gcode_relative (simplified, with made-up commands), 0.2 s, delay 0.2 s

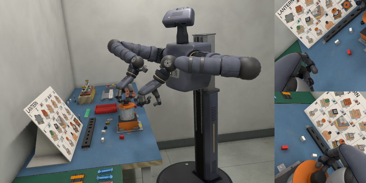R 460 35 162, 0 0 -100, 99 11 0, 31, tips 15 24 124, 24 71 125, 6 69 125, -10 43 56, -22 41 51. L 449 291 191, 0 0 -100, -91 42 0, 30, tips 16 -16 107, 16 -78 107, 6 -44 74, -10 -41 66, -21 -39 60. Base. Camera 904 1241 555, -38 -89 -26, -91 41 -9

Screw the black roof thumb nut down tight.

T1 G91 G1 X0.5 Y-1.0 Z-0.3 A0.0 B0.0 C17.5 S39.0
T1 M100 (index) 0.0 1.2 -0.7
T1 M100 (ring) 0.1 -2.4 2.3
T1 M100 (little) 0.8 -0.9 4.3
T2 G91 G1 X0.0 Y0.0 Z0.0 A0.0 B0.0 C0.0 S29.4
